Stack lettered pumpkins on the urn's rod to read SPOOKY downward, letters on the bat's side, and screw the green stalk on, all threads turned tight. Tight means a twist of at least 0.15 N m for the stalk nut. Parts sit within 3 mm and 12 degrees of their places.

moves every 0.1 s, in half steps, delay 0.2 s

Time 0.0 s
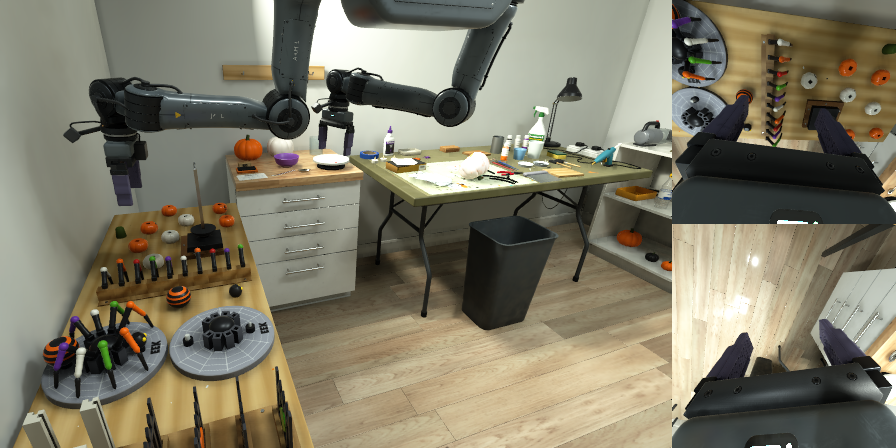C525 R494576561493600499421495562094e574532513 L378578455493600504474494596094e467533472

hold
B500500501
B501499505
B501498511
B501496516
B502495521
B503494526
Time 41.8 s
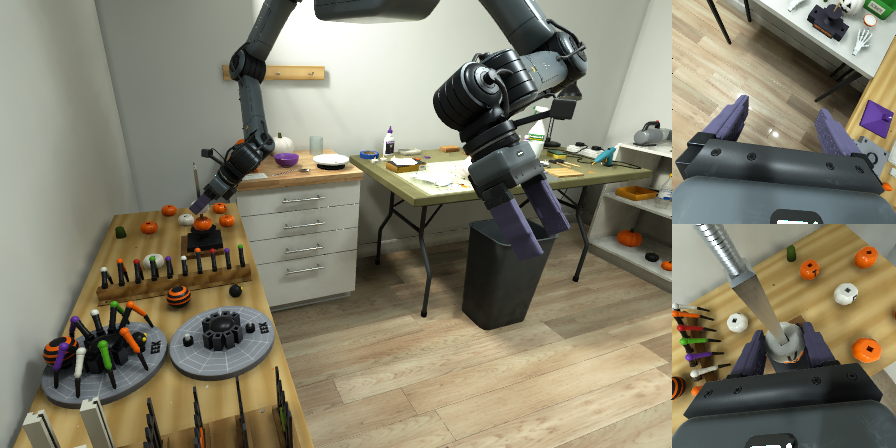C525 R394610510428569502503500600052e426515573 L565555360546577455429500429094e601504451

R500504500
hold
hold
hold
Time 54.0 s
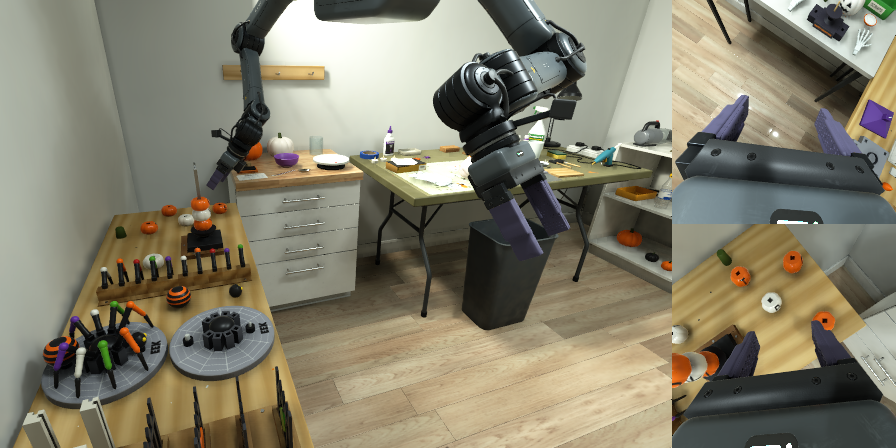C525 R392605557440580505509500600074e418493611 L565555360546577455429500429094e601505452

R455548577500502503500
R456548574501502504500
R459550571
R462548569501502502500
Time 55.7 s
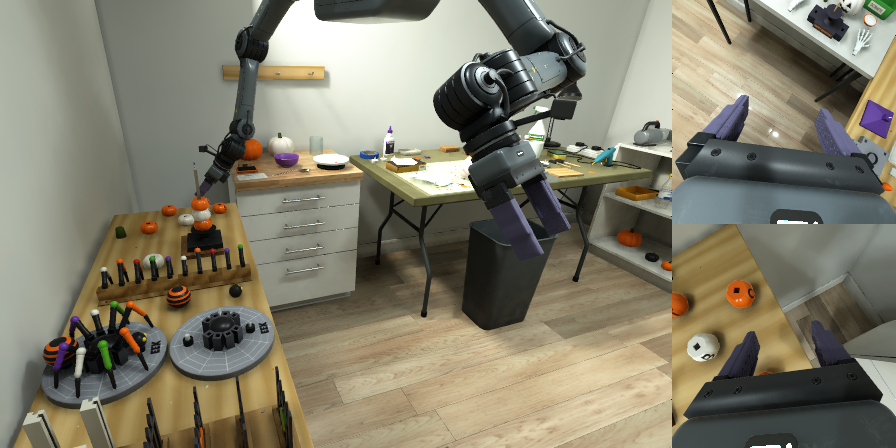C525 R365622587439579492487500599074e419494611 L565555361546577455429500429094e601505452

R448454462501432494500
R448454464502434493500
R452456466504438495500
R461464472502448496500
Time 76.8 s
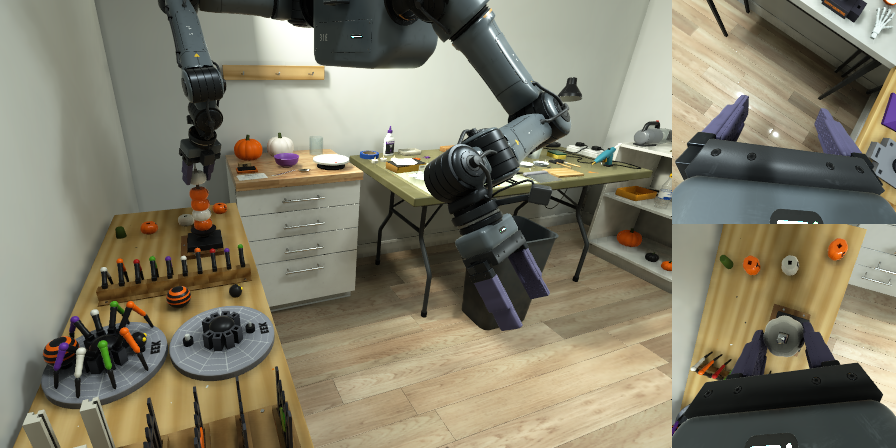C525 R396588510467589531568500573051e394470527 L565582360546577455429500429094e601532452

R500504500
hold
hold
hold
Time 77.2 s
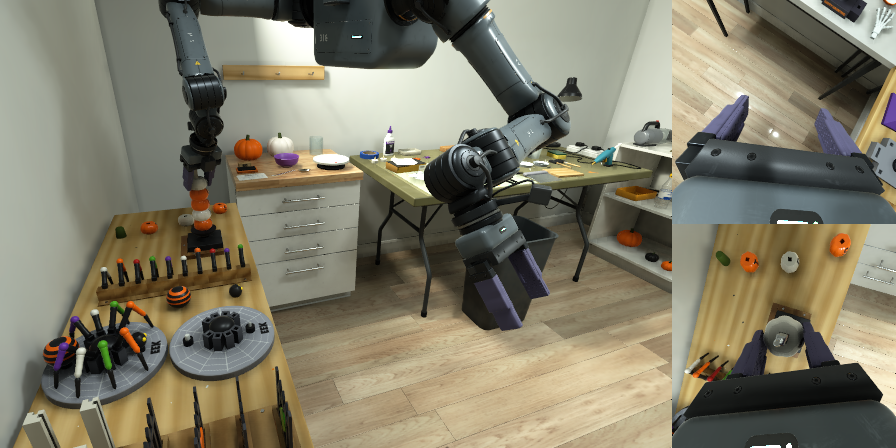C525 R396590510467589531568499573062e395471527 L565582360546577455429500429094e601532452

hold
hold
R518488484
R536476468
R544474462500498500500
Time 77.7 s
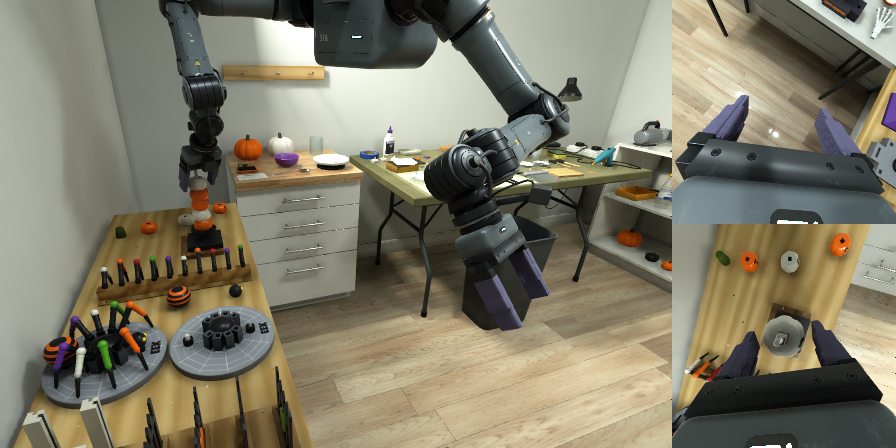C525 R396590510467589531568499573074e395471526 L565582361546577455429500429094e601532452

R543478467499494498500
R544490485495484494500
R541504504493474490500
R534524532491458484500e472508546
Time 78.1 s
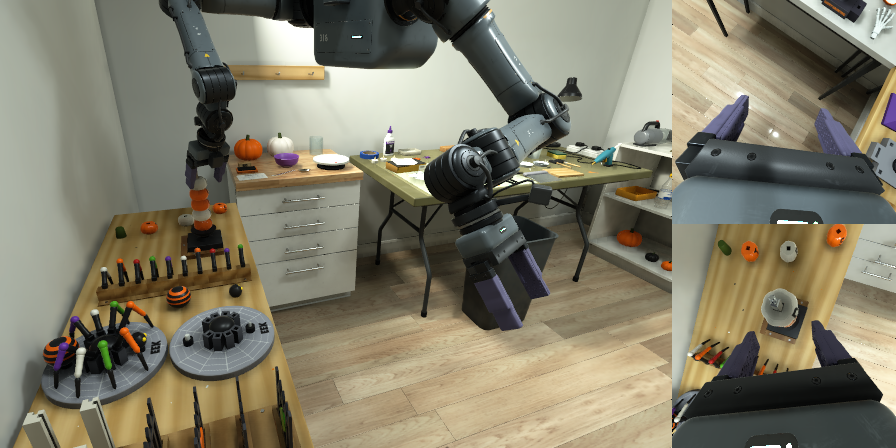C525 R406585502467590529565500576074e398469521 L565582360546577455430500429094e601532452

R531540557489446478500e449532599
R525546576490440477500e443558646
R517548585491442479500e456564674
R505546592496446485500e475556682
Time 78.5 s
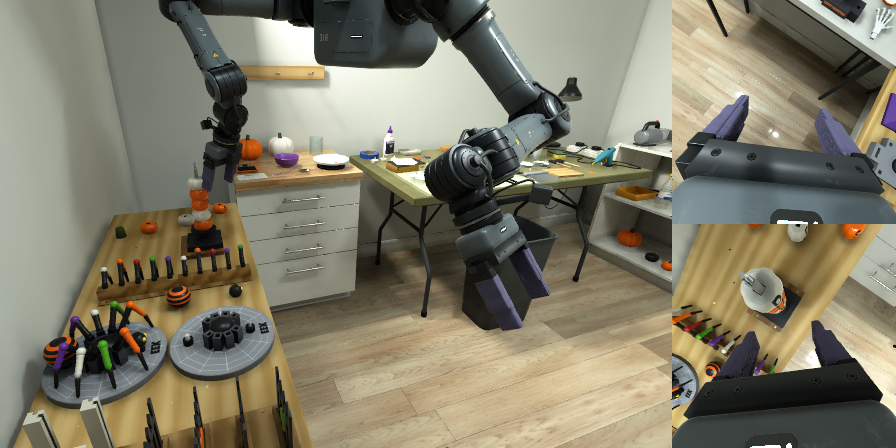C525 R413590509471595514541499591074e392472532 L565582360546577455429500429094e601532452

R494540595497450492500e500546686
R484536595499456498500e519534684
R474534595499462506500e539524677
R469534589497464510500e551508657
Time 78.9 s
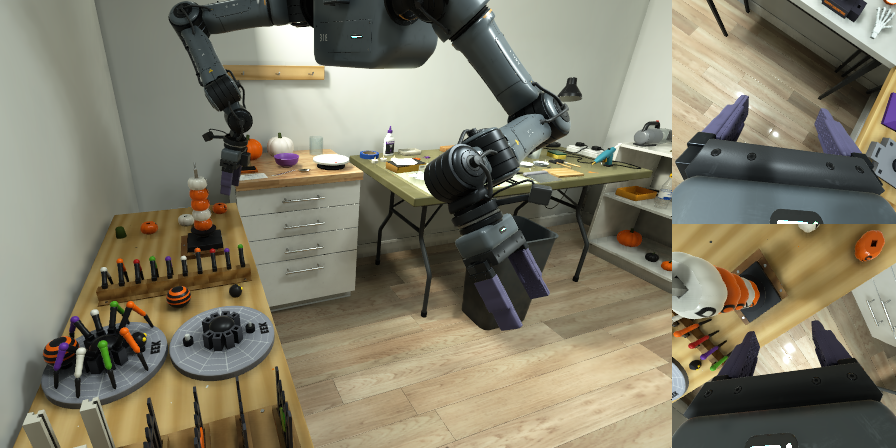C525 R414600531479598499497500600074e388486581 L565582360546577455429500429094e601532452

R467532583495464514500
R467532575493464518500
R466534571493464520500e551498584
R464534572490462523500e554506574
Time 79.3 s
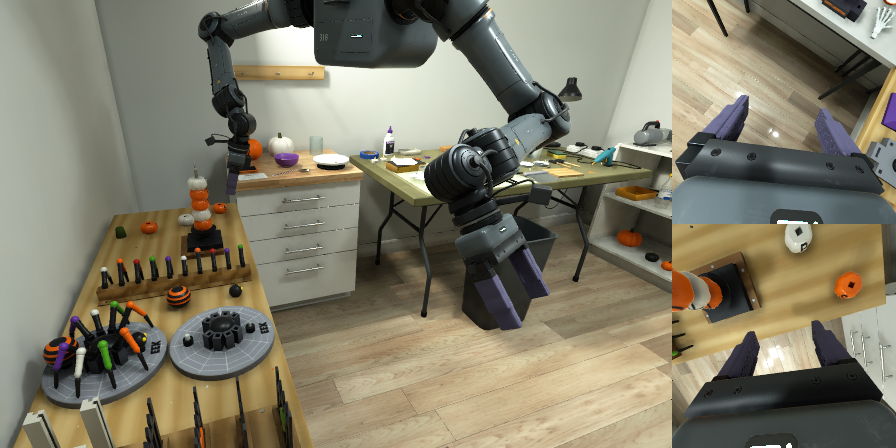C525 R407608550473596491470500596074e399486609 L565582361546577455429500429094e601531452

R461538577485458524500e550512560
R456538578482456526500e537516539
R457538575478454527500e529528521
R462536566478456524500e522536509
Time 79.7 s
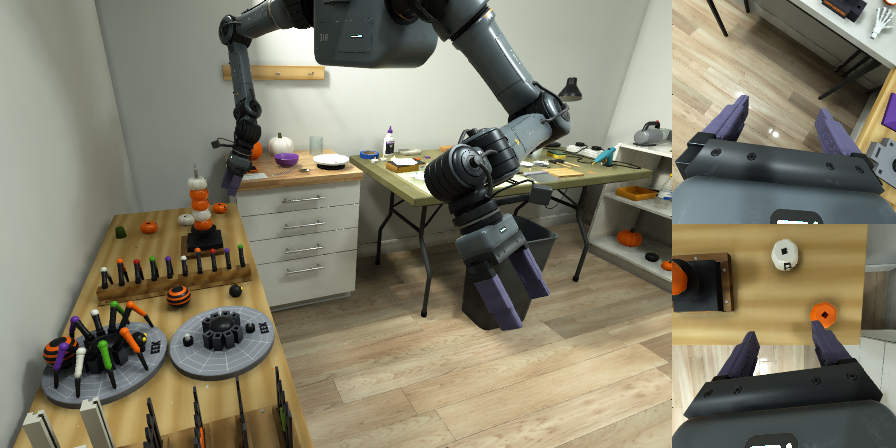C525 R399616567462589475444500583074e409488622 L565582361546577455429500429094e601532452

R474530552482464519500e514540499
R484520532486476511500e509536496
R492508513492488506500
R498502501
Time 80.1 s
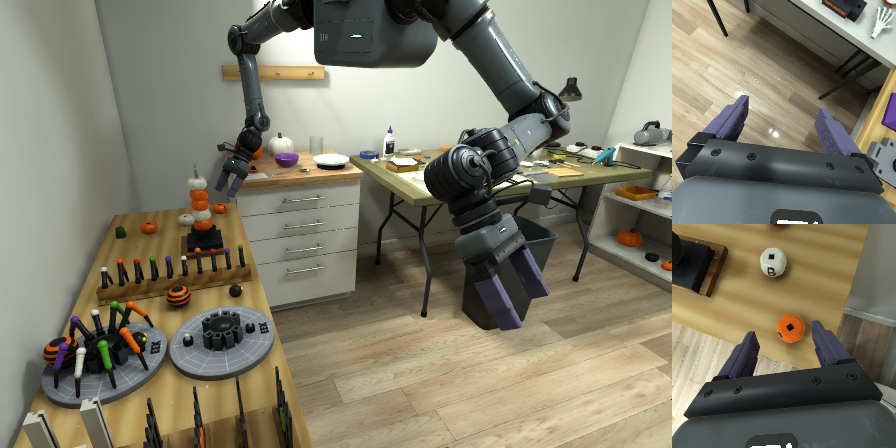C525 R392623581459577452423499564074e412495623 L565582361546577455429500429094e601532452

hold
R502502499
R499510496
R490528487e503524490
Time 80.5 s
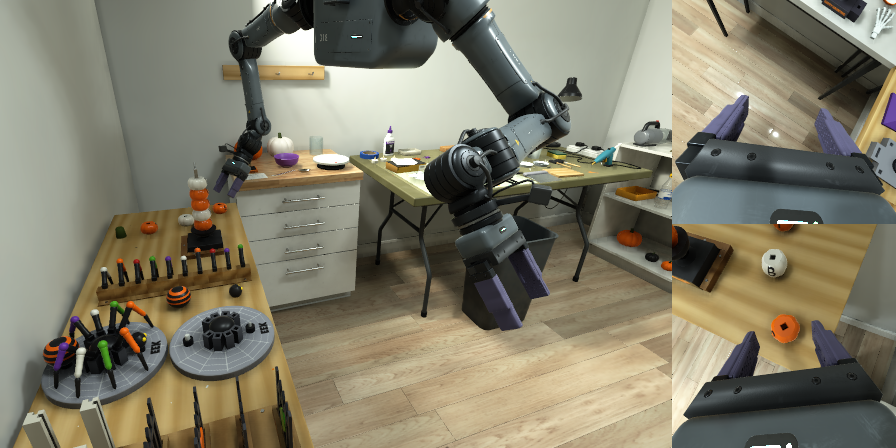C525 R391623582459575448421499561074e413496623 L565582360546577455429500429094e601531451

R485542481e504538482
R487546480
R487542480
R488534484
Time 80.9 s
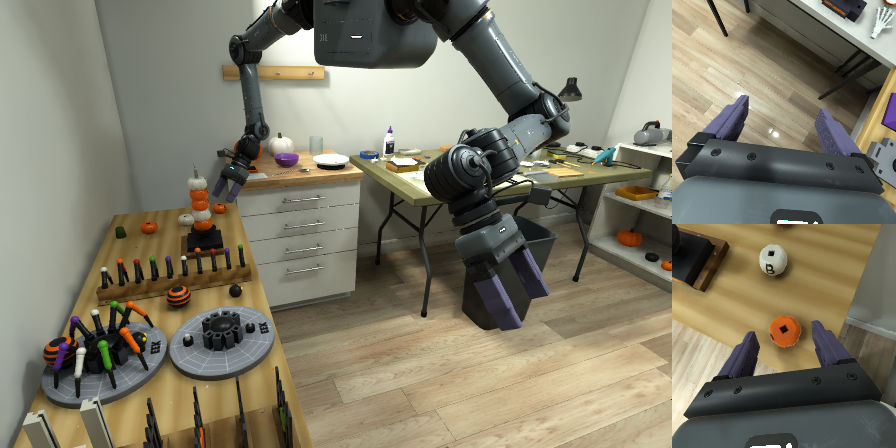C525 R389630579460576448421500561074e413504619 L565582360546577455429500429094e601531451

R493526490502500499473
R496514495
hold
hold
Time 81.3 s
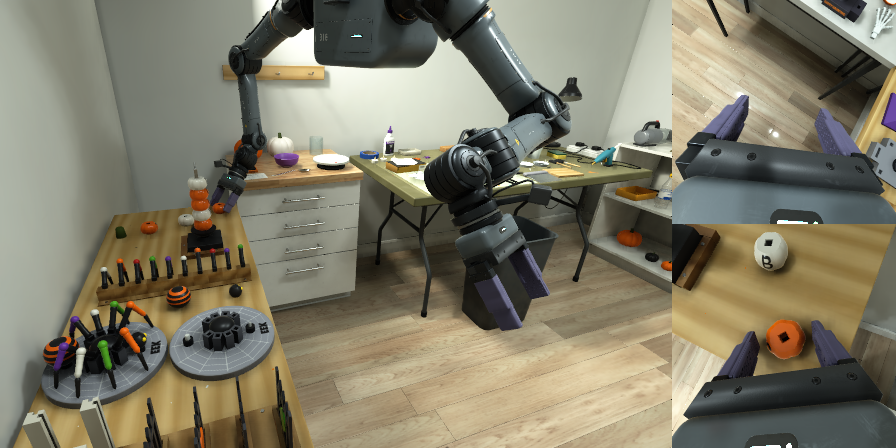C525 R387637576460576449421500561074e413509615 L565582360546577455429500429094e601531451

R499500498
hold
hold
R500500500500500500495
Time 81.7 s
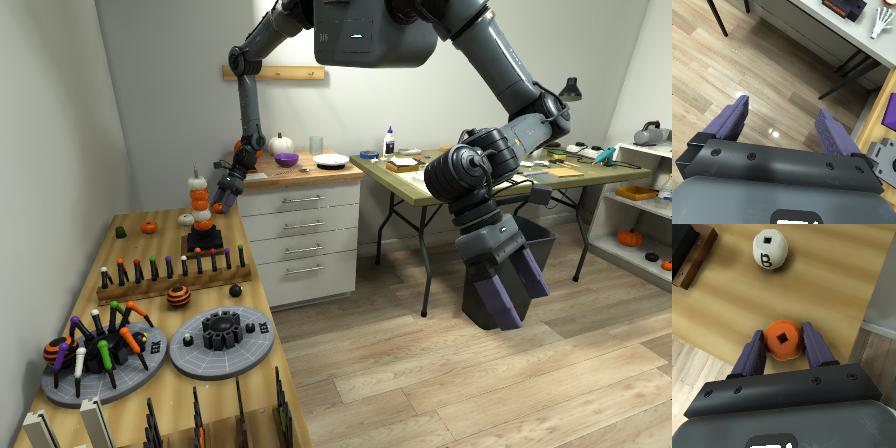C525 R387637576460576449421500561051e413509615 L565582360546577455429500429094e601531451

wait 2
R500474500
R502446496
R501426484500494500500
R503416465499486498500
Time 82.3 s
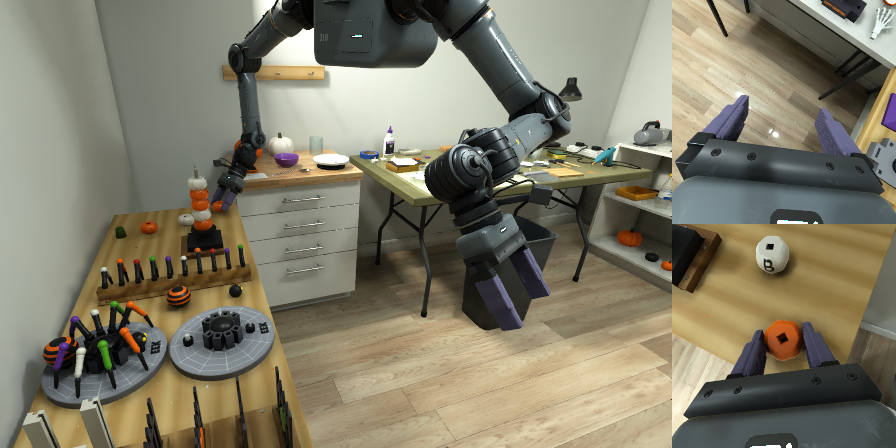C525 R387633575460576449421499561051e413507617 L565582360546577455430500429094e601531451

R507416447499482498500
R510420437500478500500
R512424430500476500500
R512426430499474498500
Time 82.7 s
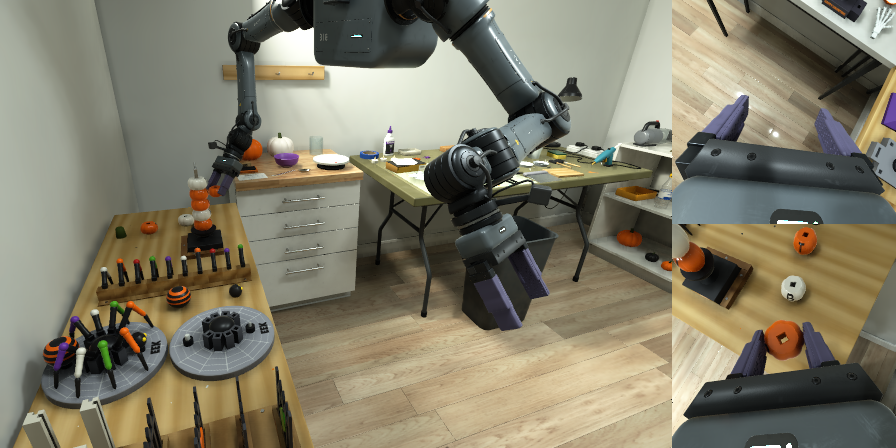C525 R388613565467576444414499551051e412488626 L565582360546577455429500429094e601531451

R512426430499474498500
R512426430499474498500
R511426429500474500500
R511426429500476500500
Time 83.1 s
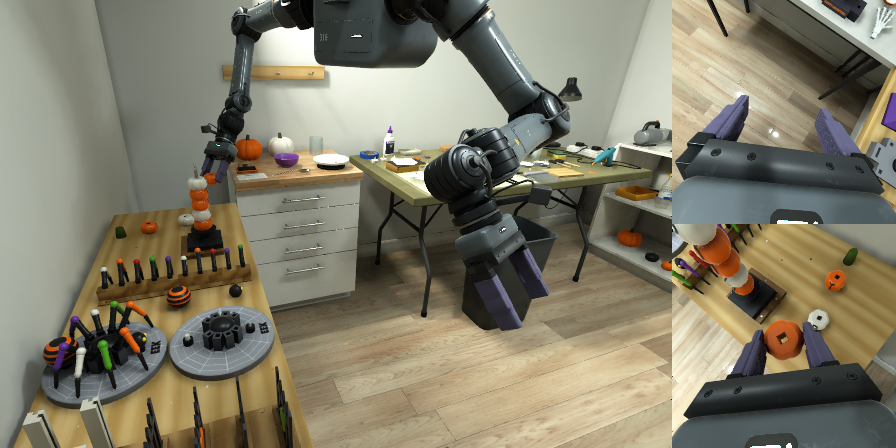C525 R391596549478576439406500533051e415478630 L565582360546577455429500429094e601531451

R511426432500476500500
R511426432499474498500
R512428433499476498500
R512432436500478500500
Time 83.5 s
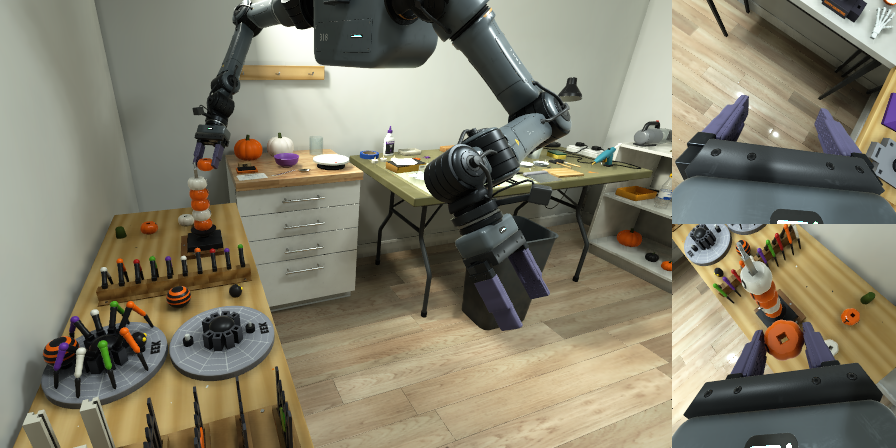C525 R394580534491576436401500514051e416474632 L565582360546577455429500429094e601531451

R510444447500482500500
R507460462500486500500
R503480480500492500500
hold
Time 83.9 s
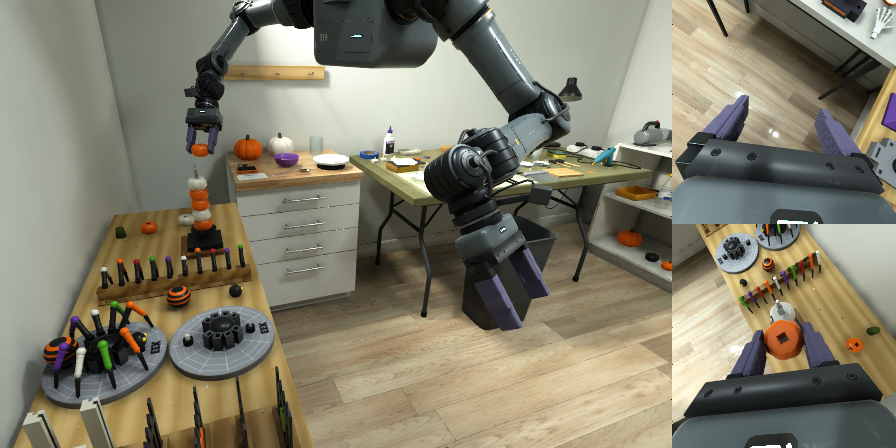C525 R396568523499576435400500501051e414474630 L565582360546577455429500429094e601531451

hold
hold
R501498474
R501498449
R500498440
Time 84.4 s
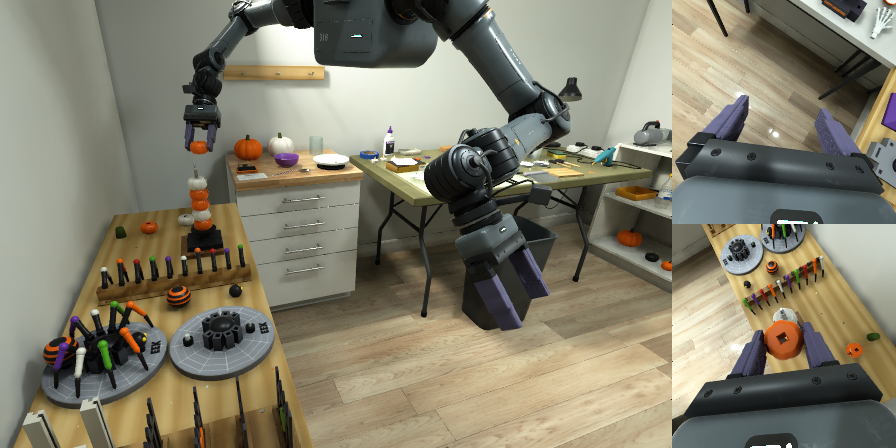C525 R396567522500576435400500499051e413475629 L565582360546577455429500429094e601531451

R498500448
R499508466
R499518483e485510481
R501524494e490506487
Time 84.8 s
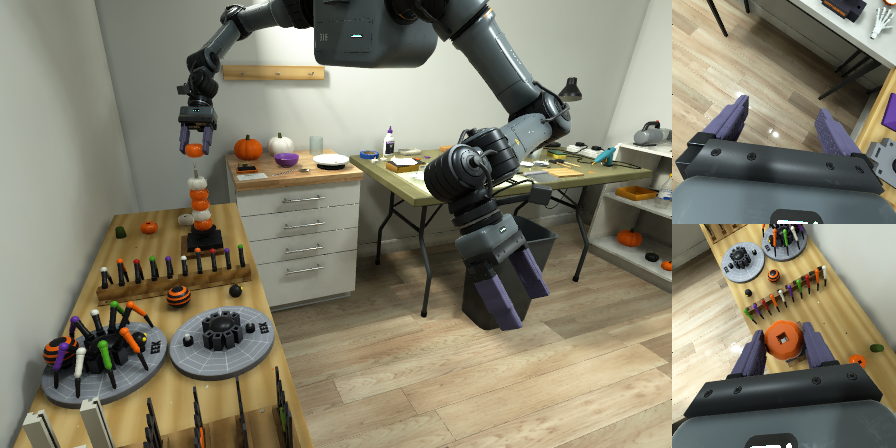C525 R396567510500576435400500499051e407479622 L565582360546577455430500429094e601531451

R500526500e494506492
R500524500
R500522500
R498522501
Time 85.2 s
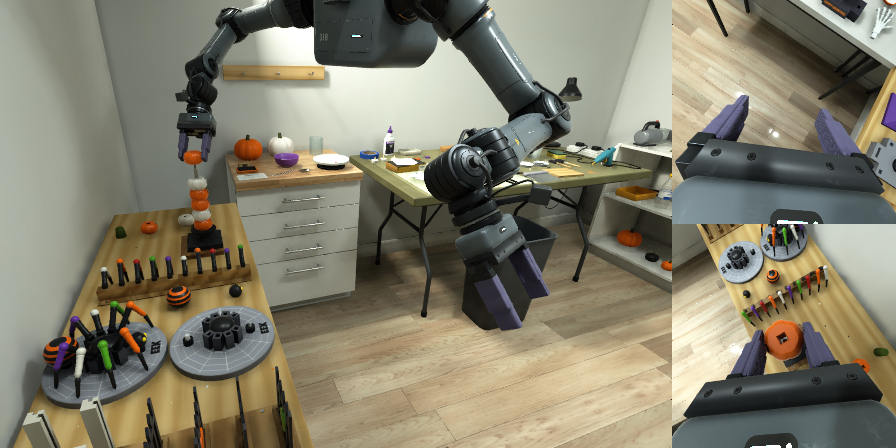C525 R396572508500576435400500499051e404482618 L565582360546577455429500429094e601531451

R501520502
R501512502
R500510503500502500500
hold
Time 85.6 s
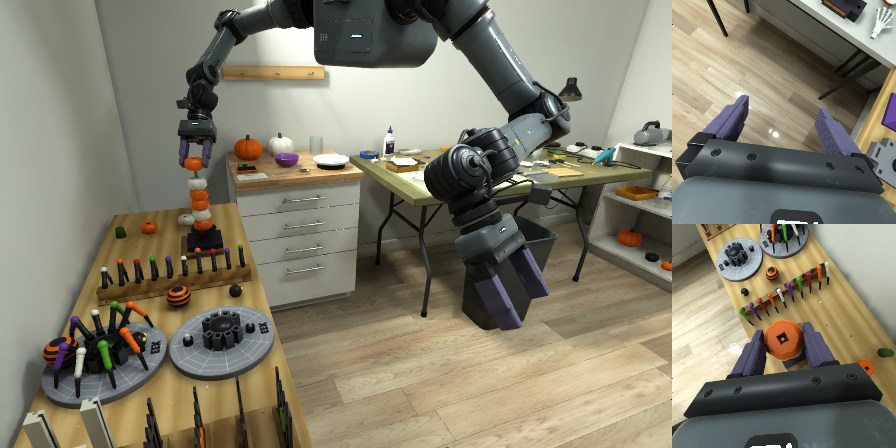C525 R396575508500576434400500499051e404483618 L565582361546577455429500429094e601531451

hold
R502502503
R502496503
hold
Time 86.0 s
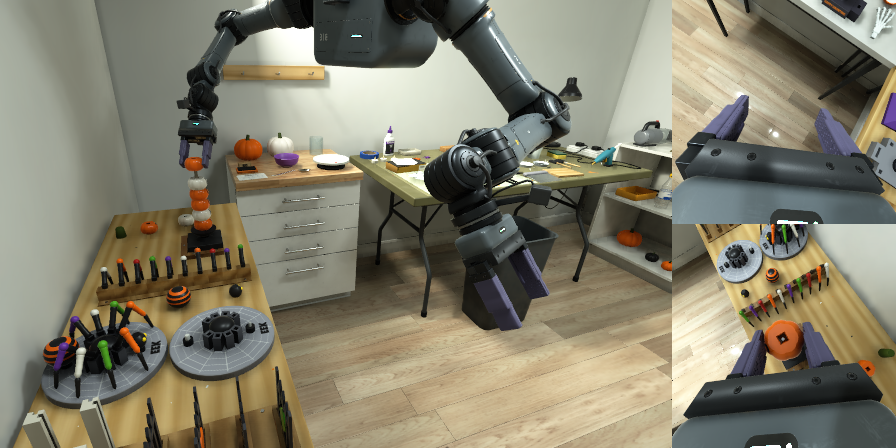C525 R396575508500575434400500500051e404483618 L565582360546577455429500429094e601531451

hold
R500506500
R500512500
R500512503
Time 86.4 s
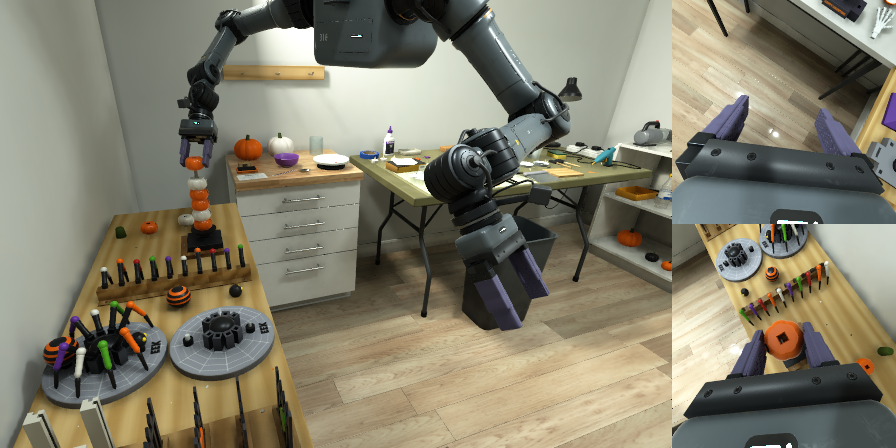C525 R396575508500576435400500500051e404483618 L565582360546577455429500429094e601531451

hold
hold
hold
R500510503
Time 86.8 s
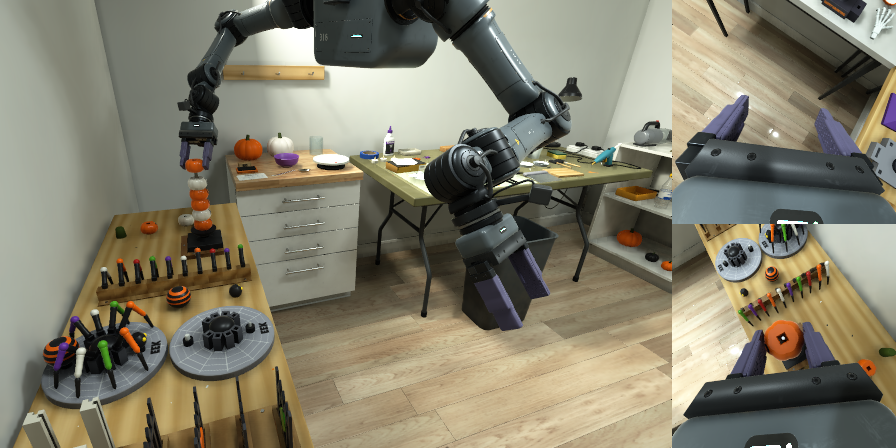C525 R396576508500575434400500500051e404484618 L565582360546577455429500429094e601531451

R498520501
R498524501
R500520500500500500522
R498512501
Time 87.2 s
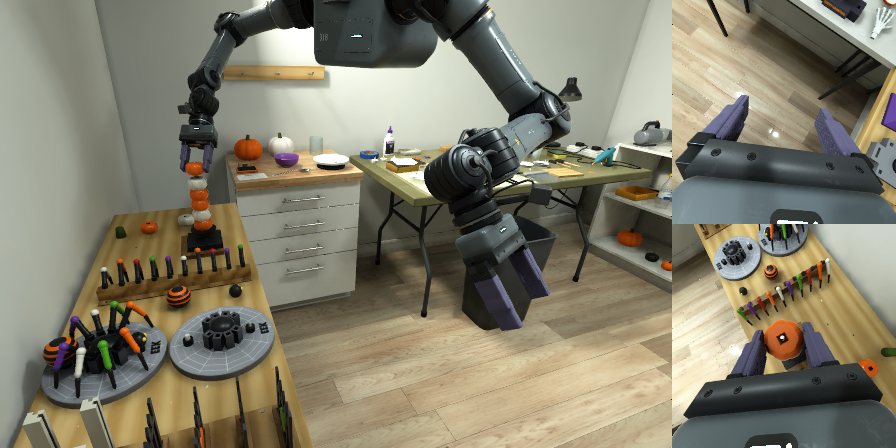C525 R396580508500575434400500500051e403485616 L565582360546577455429500429094e601531451

R498504501
hold
hold
hold
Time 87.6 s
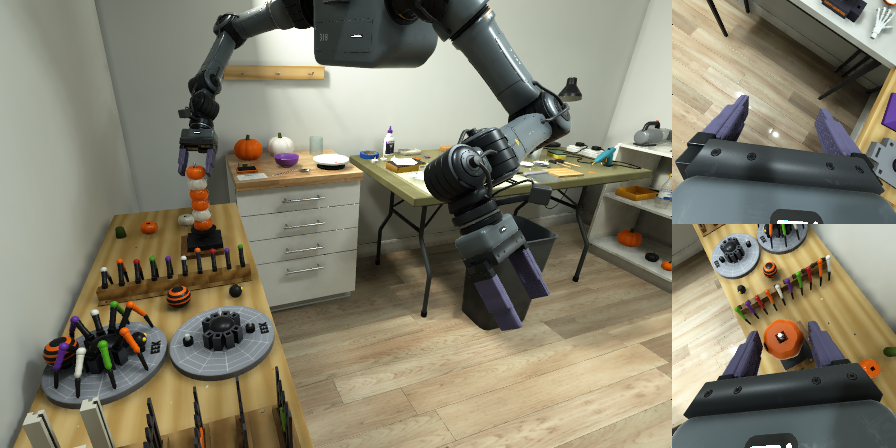C525 R396581508500575434400500500073e403486616 L565582360546577455429500429094e601531451

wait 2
R500488523
R499476548
R499472568503500500500
R500472576503500500500
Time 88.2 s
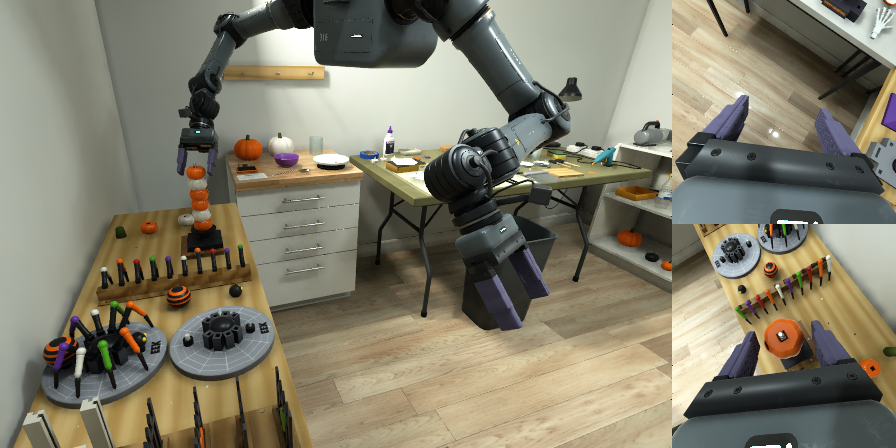C525 R396580511500575434400500500073e406483620 L565582360546577455429500429094e601531451

R500486576504504502500
R498504574510508503500
R497526575516512505500
R495542576522516509500
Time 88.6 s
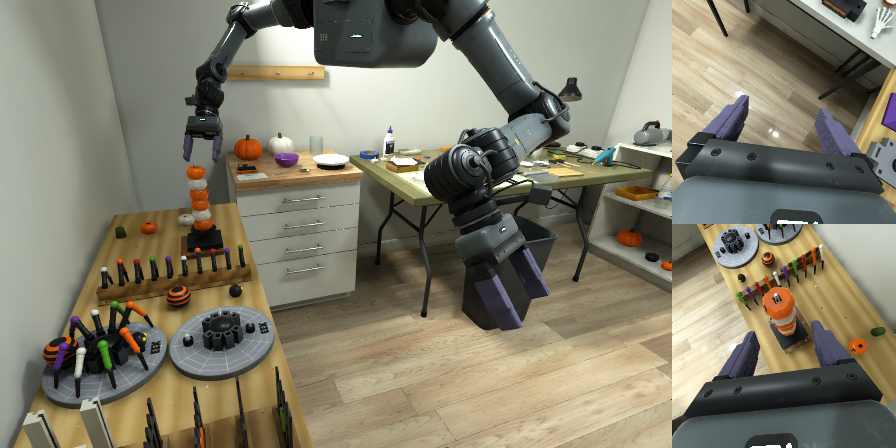C525 R396575526498577436400499502073e413476629 L565582361546577455429500429094e601531451

R498550587524518509500
R500548593526518511500
R500536580524514509500
R502524556518510507500
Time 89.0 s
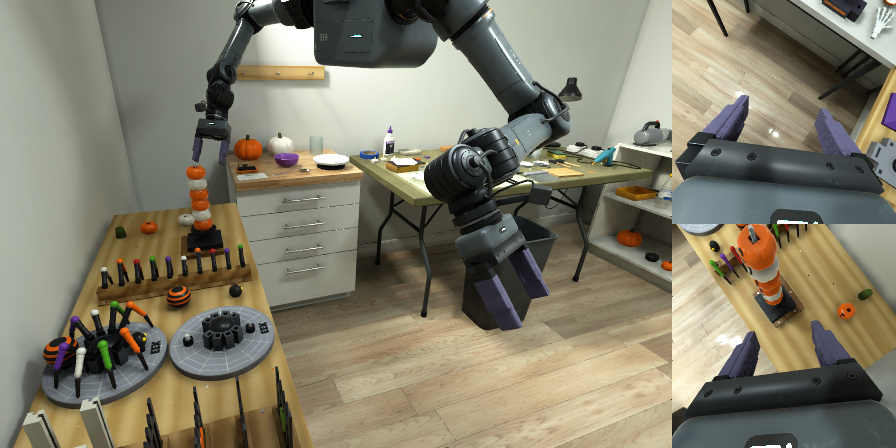C525 R395583543487585449401493512073e418473633 L565582360546577455429500429094e601531451

R500512530
R501504512503502500500
hold
hold
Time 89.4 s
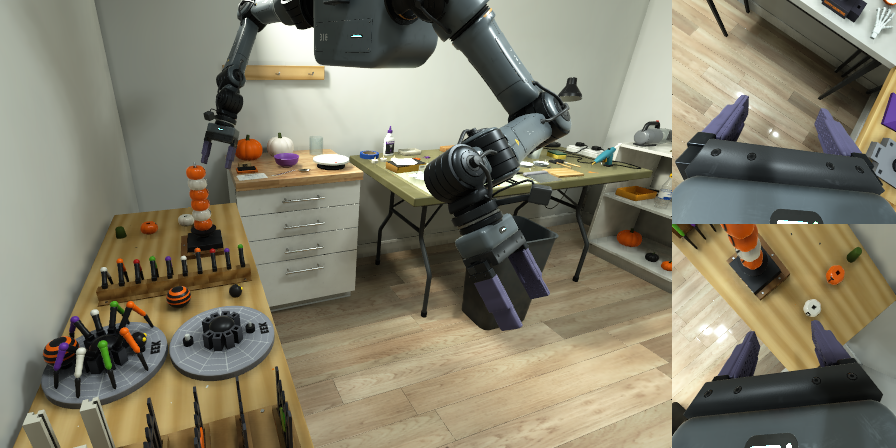C525 R396589556479590462403486518073e420471635 L565582360546577455429500429094e601531451

hold
hold
B503499501
B513495503
B527489505
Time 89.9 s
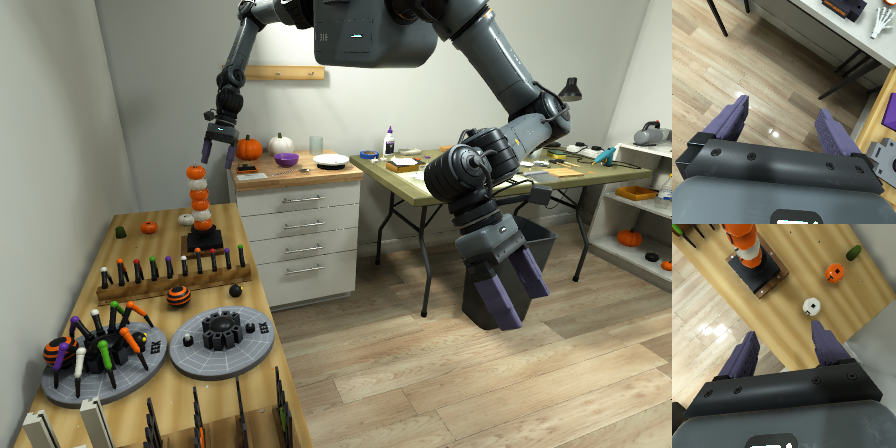C525 R395589557479590462403486519073e419471635 L565582360546577455430500429094e600531451

B539483507
B548480508
B553479509
B553479509
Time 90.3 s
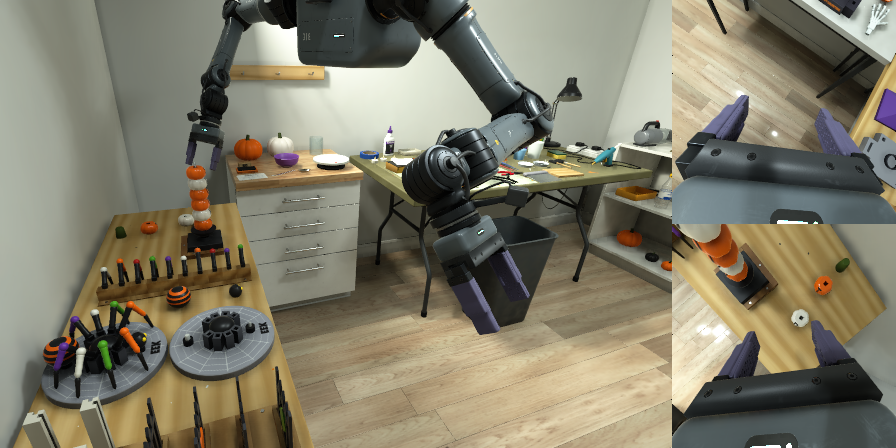C525 R381589551480590462403485517073e407471631 L554582358546577455431500428094e591531450

B549480509
B541483508
R503500500 B530488506
B517493503
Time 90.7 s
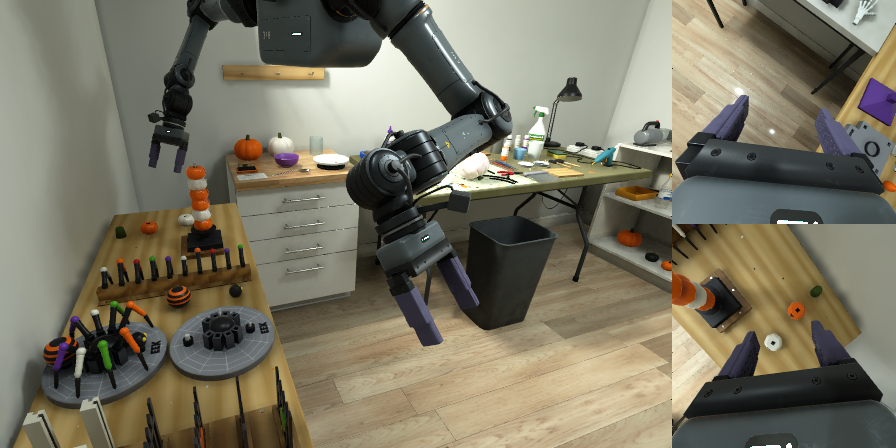C525 R354589540481590461402485514073e375471619 L533582352548577457433500426094e565531444

hold
hold
hold
hold
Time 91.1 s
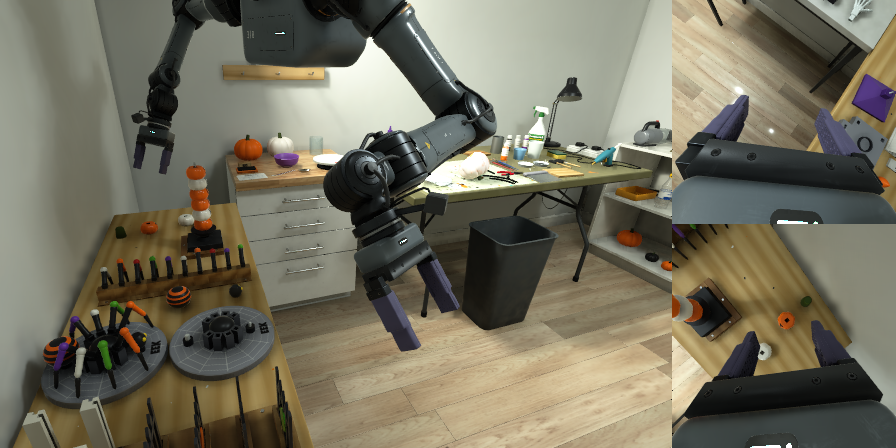C525 R350589537481590461402486514073e370471617 L529582351548577457433500425094e560531443

hold
hold
R490516493506484498480
R475534484512466496500
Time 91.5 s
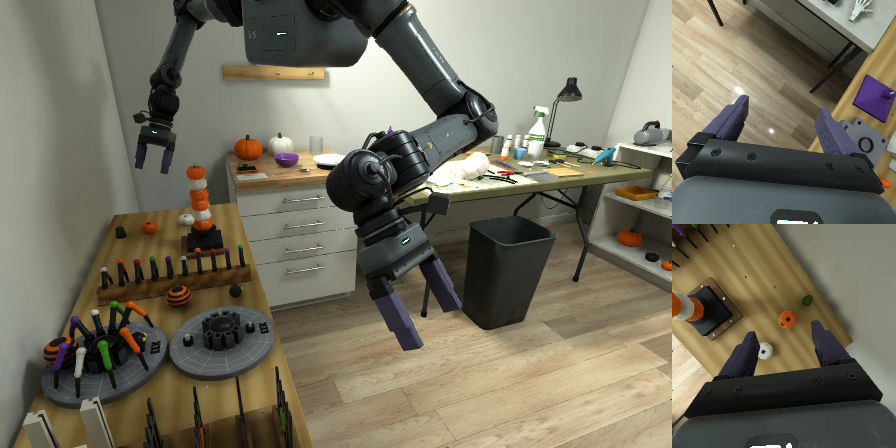C525 R350589538481590461402486514073e371471617 L530582351548577457433500425094e561531443

R463548475516452495500
R459556476522444496500
R455560474523442497500
R455560474523442500500
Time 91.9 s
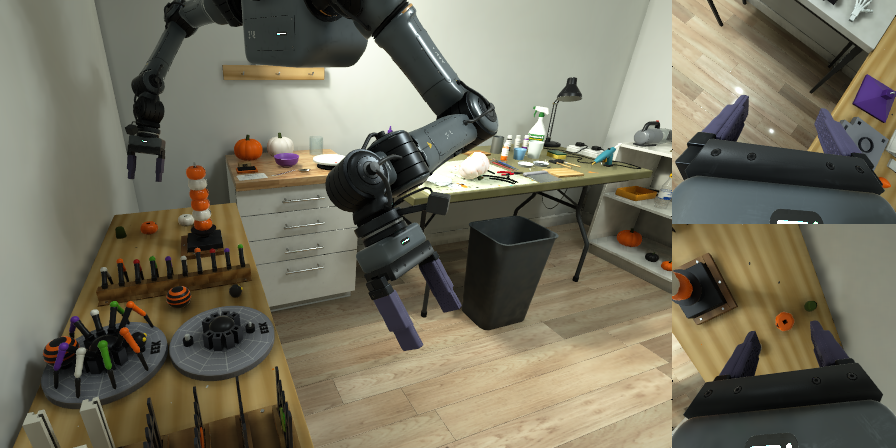C525 R343599533496595469403489478056e361480607 L530582351548577457433500425094e561531443

R452560473524440505500
R451560475523440507500
R451558475522444509500e463540398
R453556478522448509500e470532397
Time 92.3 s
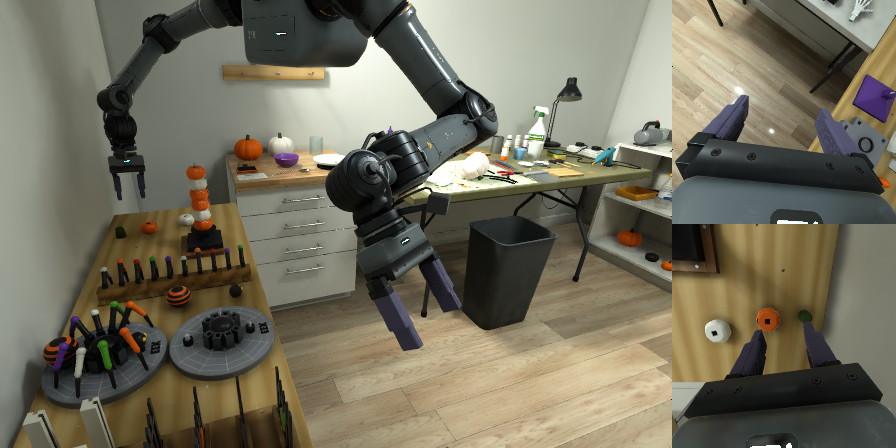C525 R333612527504599486423494436053e351493588 L530582351548577457433500425094e561531443

R461546482516458508500e473510405
R473532488510468507500e475490418
R481514495505484506500e485486454
hold
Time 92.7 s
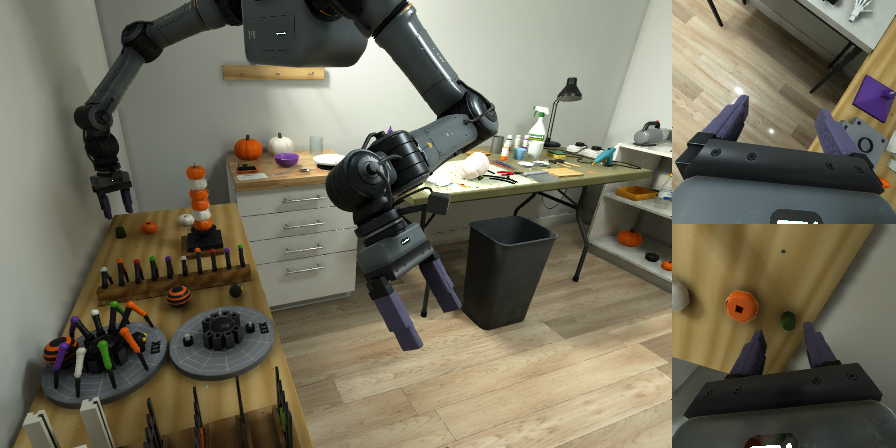C525 R324622523501600499448500414053e345495567 L530582351548576457433500425094e561531443

R501500502500500500500
R501500502
hold
hold
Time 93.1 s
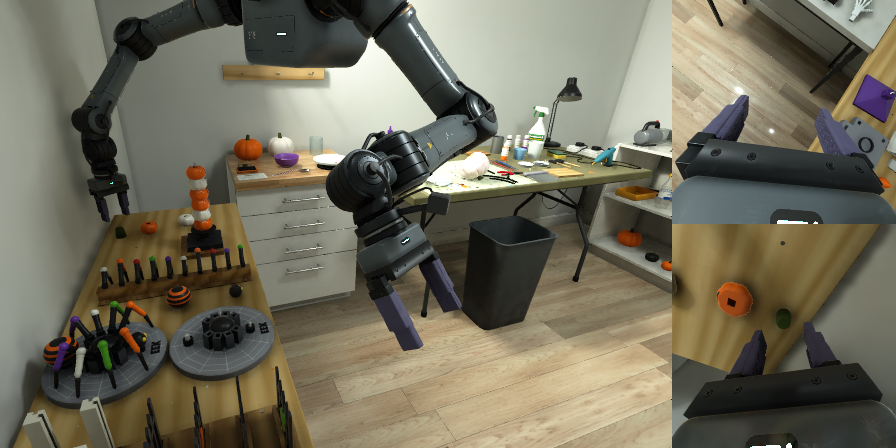C525 R323623523500600500450500413053e344495565 L530582351548577457433500425094e561531444

hold
hold
R503500500
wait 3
R500524500
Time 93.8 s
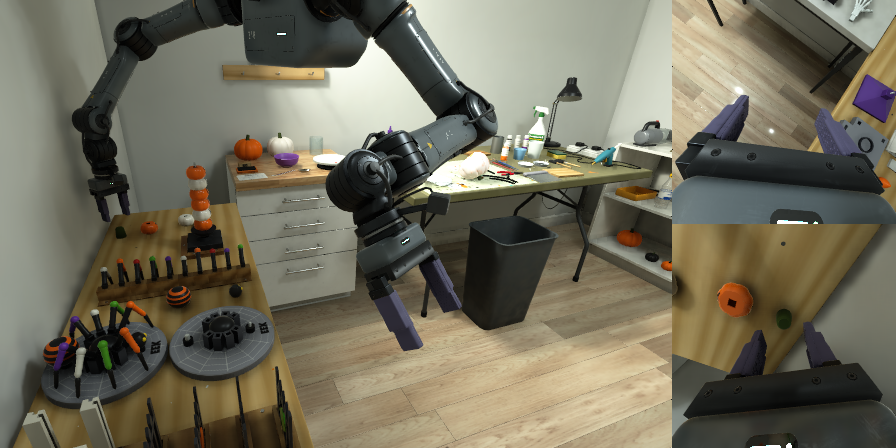C525 R324623523500600500450500413053e344495565 L530582351548577457433500425094e561531444

R500550500
R502556499
R502550499
R498542501
